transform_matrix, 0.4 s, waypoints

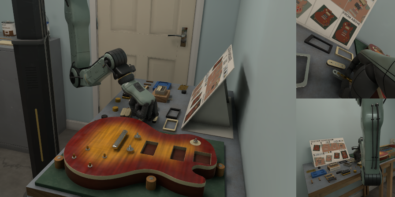R 309 -361 8, 0 0 -100, 69 -72 0, 0, tips 23 41 128, 24 70 130, 8 52 77, -14 50 69. Base. Camera 83 -1264 498, 24 89 -39, 97 -24 5
matrix: 0.723 0.691 0.001 0.309 0.691 -0.723 -0.003 -0.361 -0.001 0.003 -1.000 0.008; gripper: 0.000; thumb: 0.023 0.041 0.128; index: 0.024 0.070 0.130; middle: 0.008 0.052 0.077; ring: -0.014 0.050 0.069
base: 0.000 0.000 0.000

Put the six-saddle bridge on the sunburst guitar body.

matrix: 0.711 0.703 0.002 0.305 0.703 -0.711 -0.004 -0.378 -0.002 0.004 -1.000 0.049; thumb: 0.023 0.050 0.124; index: 0.026 0.061 0.126; middle: 0.008 0.053 0.077; ring: -0.014 0.051 0.067
